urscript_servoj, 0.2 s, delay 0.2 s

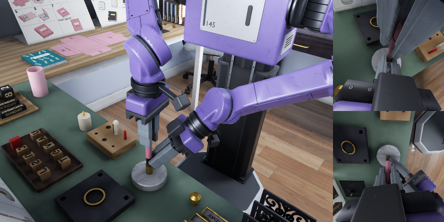R joints 116 -11 41 62 -16 -75 151, 556 45 130, 0 1 -100, -99 -13 -1, 15. L joints 95 41 57 111 -144 -33 81, 545 54 59, 57 -48 -67, -64 -76 0, 11. Torso joints 696. Base. Camera 925 370 528, -67 -50 -55, -61 79 3
servoj([2.0263, -0.1857, 0.7217, 1.0865, -0.2712, -1.3021, 2.6359]) # right
rq_move(215) # right
servoj([1.6523, 0.7198, 0.9962, 1.9422, -2.5131, -0.5697, 1.4123]) # left
rq_move(224) # left
set_torso([0.696])
set_base([0.000, 0.000, 0.0000])

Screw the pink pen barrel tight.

servoj([2.0405, -0.2042, 0.6881, 1.0836, -0.2280, -1.2903, 2.7617]) # right
rq_move(226) # right
servoj([1.6529, 0.7187, 0.9961, 1.9402, -2.5091, -0.5696, 1.4142]) # left
rq_move(255) # left
set_base([0.000, 0.000, -0.0004])
